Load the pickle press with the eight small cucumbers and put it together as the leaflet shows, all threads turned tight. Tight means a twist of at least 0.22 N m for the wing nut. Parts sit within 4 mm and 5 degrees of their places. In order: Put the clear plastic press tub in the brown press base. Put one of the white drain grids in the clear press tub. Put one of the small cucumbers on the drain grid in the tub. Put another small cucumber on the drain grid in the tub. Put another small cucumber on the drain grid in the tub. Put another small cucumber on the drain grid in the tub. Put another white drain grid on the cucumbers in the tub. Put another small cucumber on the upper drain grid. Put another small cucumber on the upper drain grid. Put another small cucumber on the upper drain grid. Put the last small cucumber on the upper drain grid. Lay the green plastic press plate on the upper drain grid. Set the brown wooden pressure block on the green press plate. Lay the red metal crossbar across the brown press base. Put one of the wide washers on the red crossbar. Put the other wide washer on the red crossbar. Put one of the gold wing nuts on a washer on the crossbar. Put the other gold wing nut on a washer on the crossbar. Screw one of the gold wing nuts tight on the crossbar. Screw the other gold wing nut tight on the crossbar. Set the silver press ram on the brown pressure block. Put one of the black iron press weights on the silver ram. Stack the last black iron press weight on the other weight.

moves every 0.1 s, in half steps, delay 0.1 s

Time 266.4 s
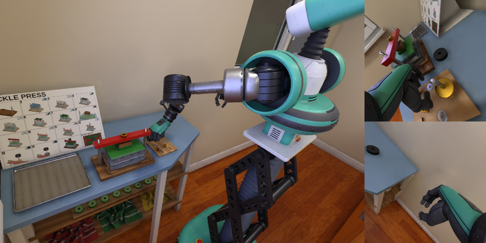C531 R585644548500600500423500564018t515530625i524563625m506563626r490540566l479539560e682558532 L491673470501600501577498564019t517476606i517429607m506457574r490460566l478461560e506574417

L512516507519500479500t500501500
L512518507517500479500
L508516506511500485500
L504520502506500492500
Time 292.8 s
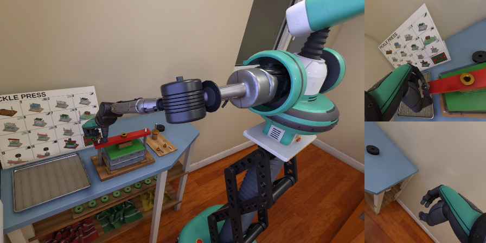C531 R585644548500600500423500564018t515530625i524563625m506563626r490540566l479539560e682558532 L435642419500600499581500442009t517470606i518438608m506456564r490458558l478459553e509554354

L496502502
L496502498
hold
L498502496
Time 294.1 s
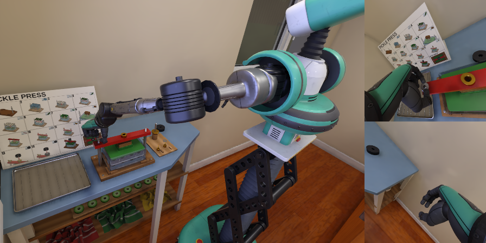C531 R585644548500600500423500564018t515530625i524563625m506563626r490540566l479539560e682558532 L435643419500600499581499442008t517471607i518439607m506456564r490458558l478459553e509554354

hold
hold
hold
L500506500t500497498i501503499
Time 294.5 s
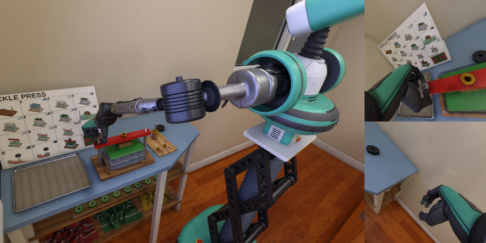C531 R585644548500600500423500564018t515530625i524563625m506563626r490540566l479539560e682558532 L435643419500600499581499442008t517471607i518439607m506456564r490458558l478459553e509554354

L502510500
L502512500
L500514500
L500512498
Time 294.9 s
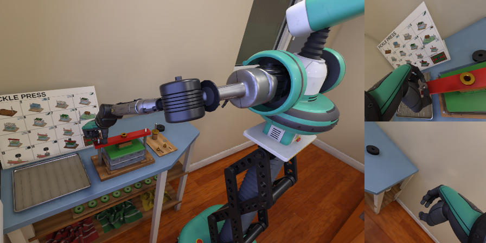C531 R585644548500600500423500564018t515530625i524563625m506563626r490540566l479539560e682558532 L435645419500600499581500442008t517470607i519439606m506456564r490458558l478459553e509554355

Lt501497499i500503500
Li500502500
Lt500500501i499499502m500501509r500502507l501502506
Lt500496501i500503502m500501510r500502508l501502507
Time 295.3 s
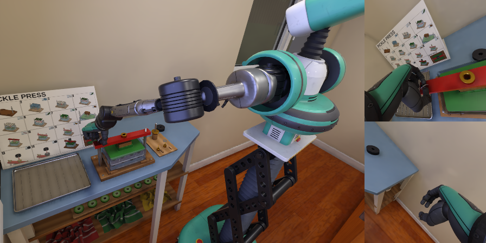C531 R585644548500600500423500564018t515530625i524563625m506563626r490540566l479539560e682558532 L435646419500600499581499442002t518466605i519443606m506456565r490458558l478459553e508554356

hold
Li501505500r500500503
Lt500497500i500500499
Lt500500499i500502498
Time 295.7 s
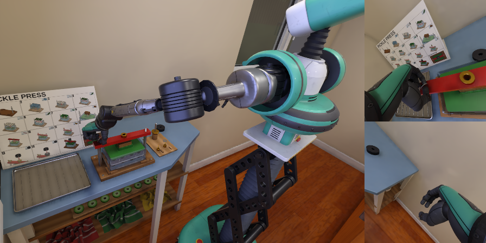C531 R585644548500600500423500564018t515530625i524563625m506563626r490540566l479539560e682558532 L435646419500600499581499442000t518464607i519445609m506457574r490460566l479461560e508554356

Lt500498498i500504497m500500497r500500497l500500497
Lt500499498i501504498
Lt500498499m500500497r500500497
Lt500498499m500500497r500500497l501500498
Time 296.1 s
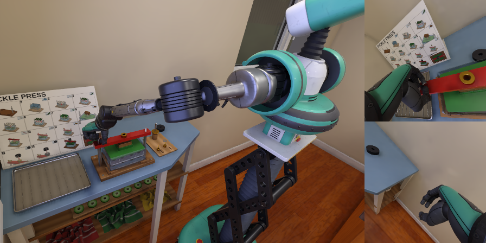C531 R585644548500600500423500564018t515530625i524563625m506563626r490540566l479539560e682558532 L435646419500600499581499442000t518464606i519445608m506456572r490460563l479461557e508554356

L502498498i500502499m500500497l501499498
L502498500m500500497r500499498l500499498
L502498500
L502498502
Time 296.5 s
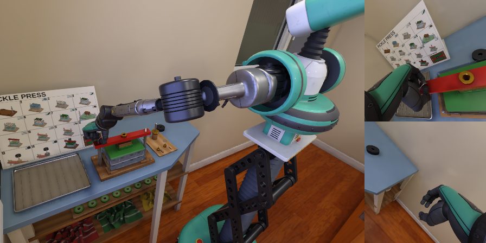C531 R585644548500600500423500564018t515530625i524563625m506563626r490540566l479539560e682558532 L435646419500600499581499442000t518463605i519447607m507456568r490459560l478460555e508554355

L504498502
L504498502
L502498502i500501500
hold
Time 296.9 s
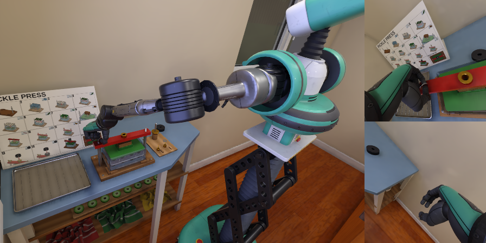C531 R585644548500600500423500564018t515530625i524563625m506563626r490540566l479539560e682558532 L436646420500600499581499442000t518463605i519447607m507456568r490459560l478460555e508554355

hold
L502498502t500499500i500501500
L502496504
L502490504
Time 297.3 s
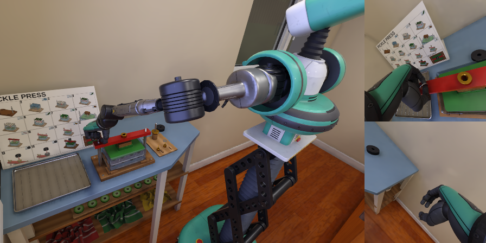C531 R585644548500600500423500564018t515530625i524563625m506563626r490540566l479539560e682558532 L436645420500600499581499442000t518462605i519448607m507456568r490459560l478460555e508554355

L502474502i500502500
L504460506
L509460526t500498500i500502499
L513474551m500500501
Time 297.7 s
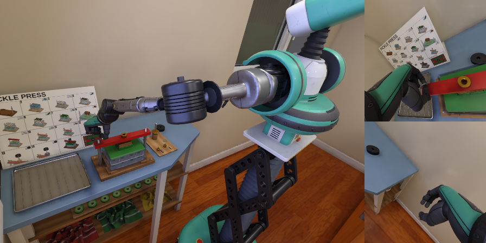C531 R585644548500600500423500564018t515530625i524563625m506563626r490540566l479539560e682558532 L437639421500600499581500442000t518462606i519448608m507457567r490459560l478460555e510553353

L518502573
L521532585
L521546589i500502499
L521548587
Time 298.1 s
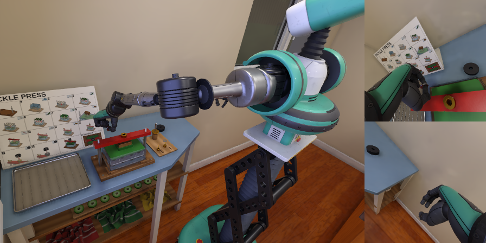C531 R585644548500600500423500564018t515530625i524563625m506563626r490540566l479539560e682558532 L442643440500600499581499442000t518462606i519448607m507457568r490459560l478460555e504556363

L523546587
L525546587
L523546587e482524581
L523546587t500498499
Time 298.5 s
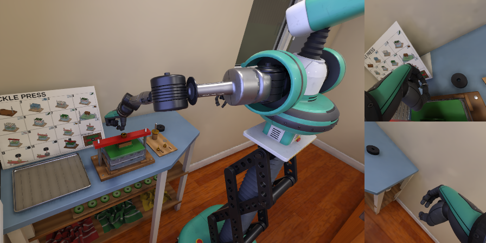C531 R585644548500600500423500564018t515530625i524563625m506563626r490540566l479539560e682558532 L446652456501600499581499442000t518462606i519448608m507457568r490459560l478460555e501560375

L523546587i500503499m500499499
L523548587t500497499r500499499
L523546587i501503498
L523546585m500500499l500500499
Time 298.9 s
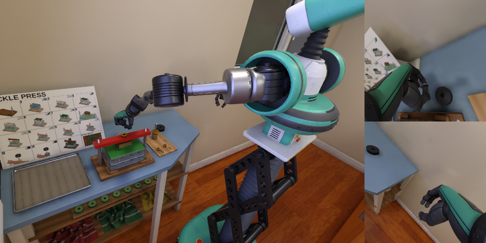C531 R585644548500600500423500564018t515530625i524563625m506563626r490540566l479539560e682558532 L451663475501600499581499442000t517462606i519449608m507456567r490458560l478460554e500566393

L523546585
L523546585r500500499
L520546579
L518546571
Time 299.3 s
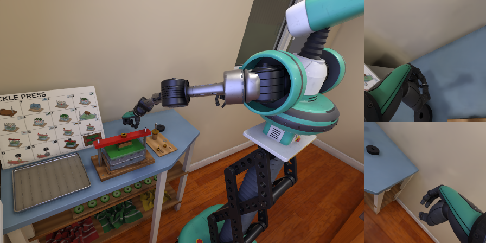C531 R585644548500600500423500564018t515530625i524563625m506563626r490540566l479539560e682558532 L456673493501600499581499442000t517462606i520449608m507456567r490458559l478460554e505576412

L510544543
L505540518
L498524502
Lt501497499
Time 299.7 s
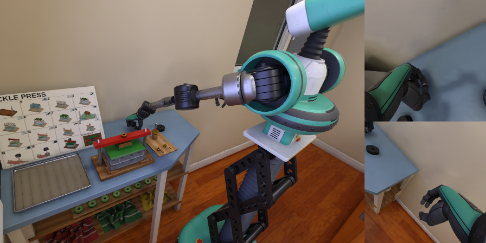C531 R585644548500600500423500564018t515530625i524563625m506563626r490540566l479539560e682558532 L459682501501600499581499442000t517462606i520449608m507456566r490458559l478460554e517586428

Lt501498499i500502499r500500501
Lm500500501l501500501
hold
hold
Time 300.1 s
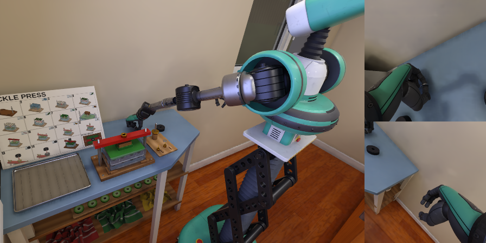C531 R585644548500600500423500564018t515530625i524563625m506563626r490540566l479539560e682558532 L458682501500600499581500442000t518462606i519449608m507456567r490458560l479460554e519587430

L500500500
L500502500
L500504500
L502504498
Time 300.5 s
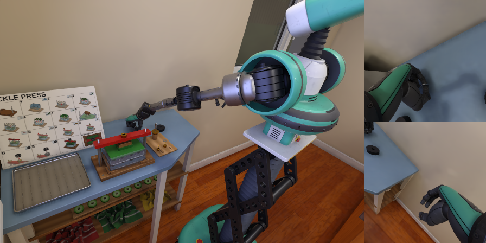C531 R585644548500600500423500564018t515530625i524563625m506563626r490540566l479539560e682558532 L458682501500600499581500442000t518462606i519449608m507456567r490458560l479460554e520587430

L502504498
L500504498
L500504500
L500500500
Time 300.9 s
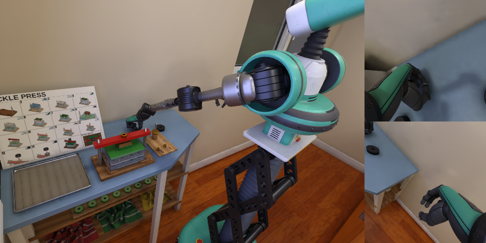C531 R585644548500600500423500564018t515530625i524563625m506563626r490540566l479539560e682558532 L458683501500600499581500442000t518462606i519449608m507456567r490458560l479460554e521588431

hold
hold
hold
hold
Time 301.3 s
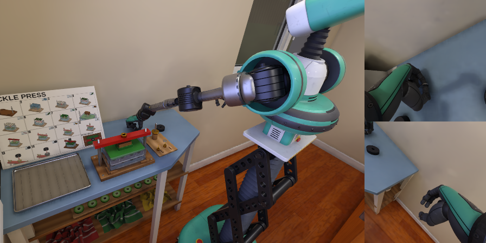C531 R585644548500600500423500564018t515530625i524563625m506563626r490540566l479539560e682558532 L458683501500600499581500442000t518462606i519449608m507456567r490458560l479460554e521588431

hold
L500498500m500500501
L500498498t500499500i500501500
L502498498t500501500i500499500m500500499
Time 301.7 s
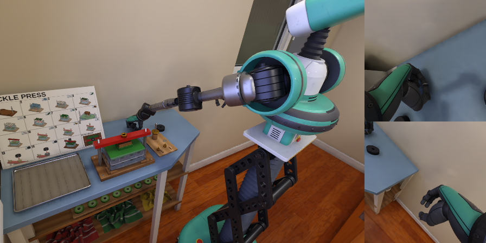C531 R585644548500600500423500564018t515530625i524563625m506563626r490540566l479539560e682558532 L458683501500600499581500442000t518462606i519449608m507456568r490458560l479460554e521588431

L506498496m500500499
L508498496t500502500i500498500
L508498494t500505500i499493500m500500502r500500501l500500501
L508500496t500510501i499488500m500500504r500500502l500500502
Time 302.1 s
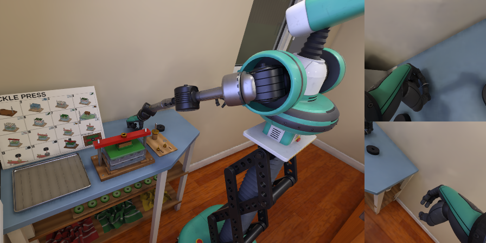C531 R585644548500600500423500564018t515530625i524563625m506563626r490540566l479539560e682558532 L459683500500600499581500442000t518463606i519447608m507456567r490458560l479460554e518587428

L506500496t499514501i498485500m500500505
L508498496t499512500i498487500m500500504r500500502l500500502
L506498496t499506500m499500503r500500502
L506498494l500500502
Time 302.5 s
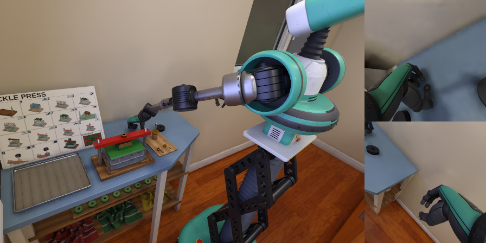C531 R585644548500600500423500564018t515530625i524563625m506563626r490540566l479539560e682558532 L461683499500600499581500442019t517478607i517430608m507456573r490458562l478460557e515585425

L508500496r500500502
L506500496
L506498496r500501501l500501501
L504488498r500501501
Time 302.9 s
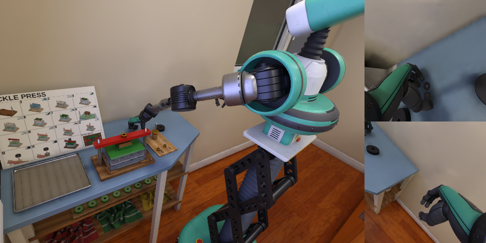C531 R585644548500600500423500564018t515530625i524563625m506563626r490540566l479539560e682558532 L462683498500600499581499442021t517478607i517428608m506456574r490458565l478460558e514585423

L502478498
L500470498r500501501l501500501
L500466500
L502478500
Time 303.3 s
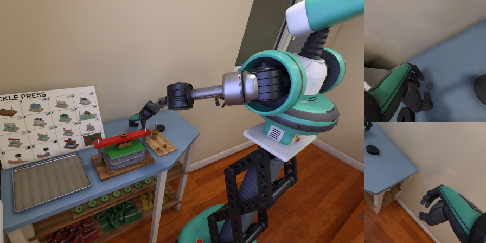C531 R585644548500600500423500564018t515530625i524563625m506563626r490540566l479539560e682558532 L462678498500600499581500442021t517478607i517428608m506456574r490460566l479461560e511582420

L500492500
hold
hold
hold
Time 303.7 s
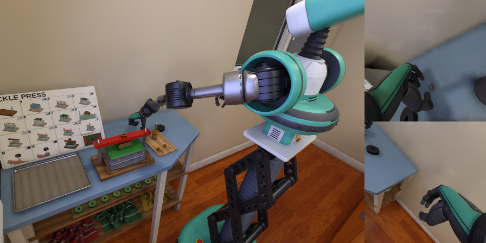C531 R585644548500600500423500564018t515530625i524563625m506563626r490540566l479539560e682558532 L463676498500600499581499442021t517478607i517428608m506456574r490460566l479461560e509580418

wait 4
L500516502t500498499i500502499l500500499
L500532504t500496499i500503499m501500498r500500497l500500497
L500536504t500498500i500501500m501500500r499500500l500500499
L500530502t500501500m500500501r500500501l500500501
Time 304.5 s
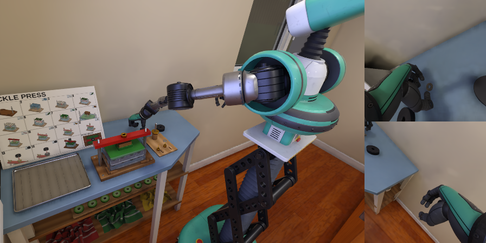C531 R585644548500600500423500564018t515530625i524563625m506563626r490540566l479539560e682558532 L463681499501600499581499442018t517476606i517430607m506456573r490460564l479461558e513584422

L500518500t500501500r500500502
Lt500501500
L500500500
hold
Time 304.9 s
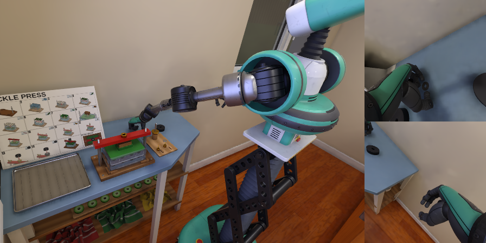C531 R585644548500600500423500564018t515530625i524563625m506563626r490540566l479539560e682558532 L463684499500600499581499442019t517477606i517430607m506456574r490460566l479461560e515586424

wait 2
L500502500
hold
L500502500t500497500i500502500
Lt501495500i501504501
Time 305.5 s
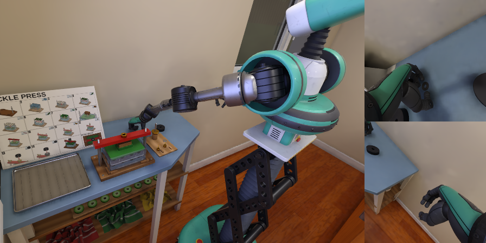C531 R585644548500600500423500564018t515530625i524563625m506563626r490540566l479539560e682558532 L462684499500600499581500442019t517477606i517430607m506456574r490460566l479461560e515586424

hold
Li500504501
Lt500498500i500505500
Li500505500
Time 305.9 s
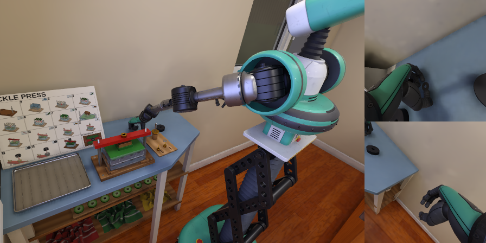C531 R585644548500600500423500564018t515530625i524563625m506563626r490540566l479539560e682558532 L462684499500600499581500442012t518472606i518434608m506456574r490460566l479461560e515586424

Lt500498500i501505500
Lt500497500i500504501
Lt500500499i500501499
Lt500497498i500503498m500500497r500500497l500500498
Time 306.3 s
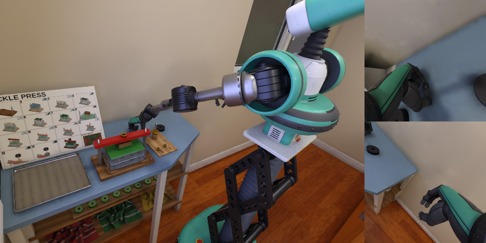C531 R585644548500600500423500564018t515530625i524563625m506563626r490540566l479539560e682558532 L462684499500600500581500442009t517471607i518438608m506456574r490460566l479461560e515586424

Ll501500497
Lt501496499i501504499m500500497r500500497
Lm500500497r500500497l501499497
Lm500500497r500500497
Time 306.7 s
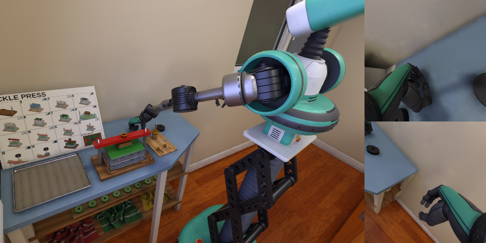C531 R585644548500600500423500564018t515530625i524563625m506563626r490540566l479539560e682558532 L462684499500600499581500442009t518470607i518437607m506456571r490460563l479461557e515586424

Lt500497498m500500497r500500497l500500498
L500498500m500500497r500500497l500500498
L500482500
L500460500m500500497r500499498l500499498
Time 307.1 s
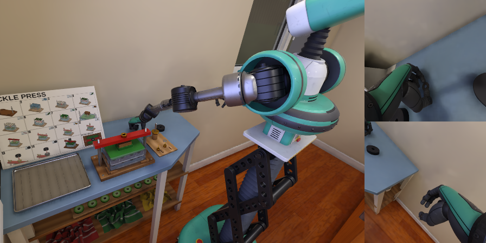C531 R585644548500600500423500564018t515530625i524563625m506563626r490540566l479539560e682558532 L463684499500600499581499442008t518470606i518437608m506456567r490460559l479460554e515586424

L498434496
L497420490
L493416480r499498499
L490420470502500500500e463448444
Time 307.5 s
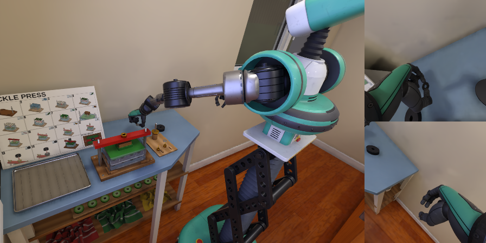C531 R585644548500600500423500564018t515530625i524563625m506563626r490540566l479539560e682558532 L462667497500600499581500442008t518470606i518437608m506456564r490459558l479459552e505576412

L483426455
L478434437
L474446421
L469458412
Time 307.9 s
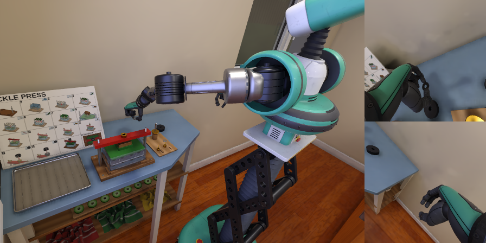C531 R585644548500600500423500564018t515530625i524563625m506563626r490540566l479539560e682558532 L458654487499600500581501442008t518470606i518437608m506456564r490458557l478459552e500568401

L467466408
L469472408
L469476406
L469476406
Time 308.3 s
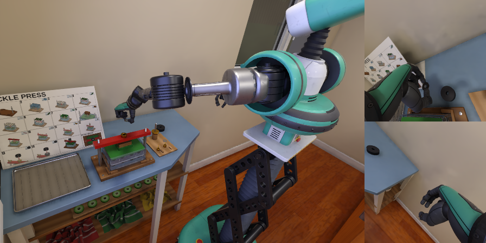C531 R585644548500600500423500564018t515530625i524563625m506563626r490540566l479539560e682558532 L451648467500600500581501442008t518470606i518437608m506456564r490458557l478459552e499562383

L469476406
L467476406
L467474406
L469474406
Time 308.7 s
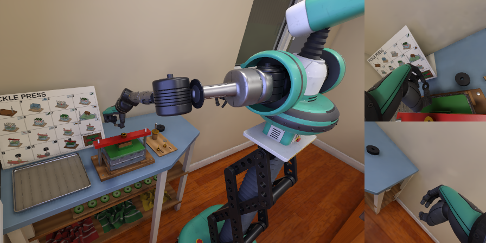C531 R585644548500600500423500564018t515530625i524563625m506563626r490540566l479539560e682558532 L444642447500600500581500442008t518470606i518437608m506456564r490458557l478459552e503558367

L469476408
L469476408
L471478409
L473486417
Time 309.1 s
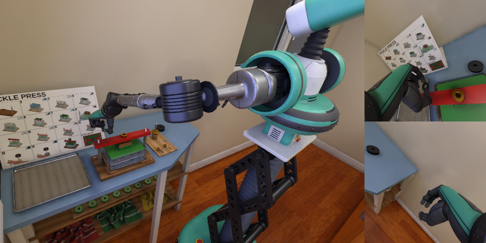C531 R585644548500600500423500564018t515530625i524563625m506563626r490540566l479539560e682558532 L437637427500600500581501442008t518470606i518437608m506456564r490458557l478459552e508554356

L481506445
L491524474
L496520494
L498508498
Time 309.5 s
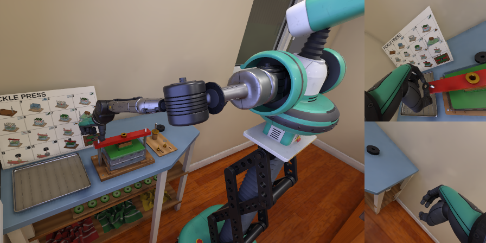C531 R585644548500600500423500564018t515530625i524563625m506563626r490540566l479539560e682558532 L434639417500600500581500442008t518470606i518437608m506456564r490458557l478459552e511553352

hold
hold
hold
L502500502
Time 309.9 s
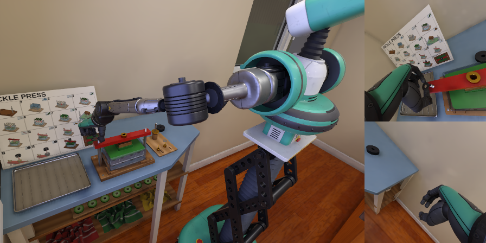C531 R585644548500600500423500564018t515530625i524563625m506563626r490540566l479539560e682558532 L433640416500600500581500442008t518470606i518437608m506456564r490458557l478459552e510554352

L502502508t499498499i500506497m500499500
L505504510
L505506510
L504506508
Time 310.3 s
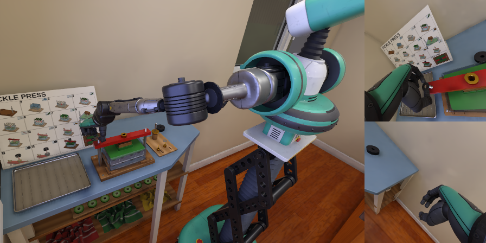C531 R585644548500600500423500564018t515530625i524563625m506563626r490540566l479539560e682558532 L434640418500600500581500442009t518470607i518437608m506455564r490458557l478459552e510554353

L502506504
L500506502
L500508500
L500510500
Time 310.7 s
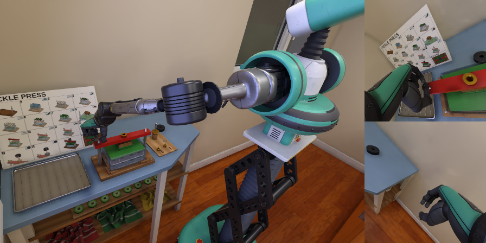C531 R585644548500600500423500564018t515530625i524563625m506563626r490540566l479539560e682558532 L434642419500600500581500442009t518470607i518438608m506455564r490458557l478459552e510554353

L500510500
L500512500
L500512500
L500510500
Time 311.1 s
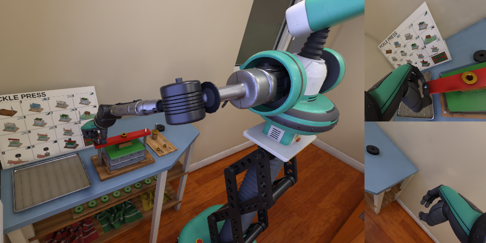C531 R585644548500600500423500564018t515530625i524563625m506563626r490540566l479539560e682558532 L434644419500600500581500442009t518470607i518438608m506455564r490458557l478459552e509555354

L500510500
L500510500
L500510500
L502506500
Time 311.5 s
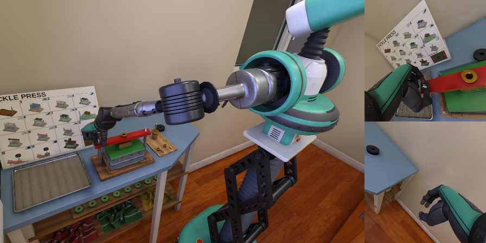C531 R585644548500600500423500564018t515530625i524563625m506563626r490540566l479539560e682558532 L434647419500600500581500442009t517470607i518437608m506455564r490458557l478459552e508556355

L500498500
hold
L500500500
hold
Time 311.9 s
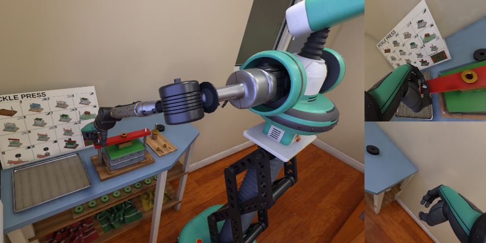C531 R585644548500600500423500564018t515530625i524563625m506563626r490540566l479539560e682558532 L434647419500600500581500442009t517470607i518438608m506455564r490458557l478459552e508555355

hold
hold
Lt500498499i501503499
Lt500499500i500501500
Lt500501500i500499500
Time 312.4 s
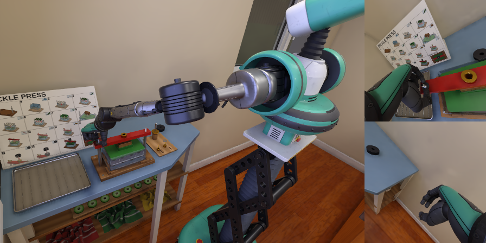C531 R585644548500600500423500564018t515530625i524563625m506563626r490540566l479539560e682558532 L435647419500600500581500442009t517470607i518437608m506455564r490458557l478459552e508555355

Lt500502500i500498500
Lt500503501i500497500
Lt500503500i500497500
Lt499505500i499496500
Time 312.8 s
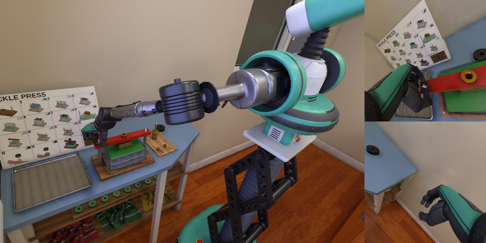C531 R585644548500600500423500564018t515530625i524563625m506563626r490540566l479539560e682558532 L435647419500600500581500442013t517473607i518435608m506455564r490458557l478459552e508555355

hold
Lt500502500
hold
L500492500t500499500
L500474500t500499500
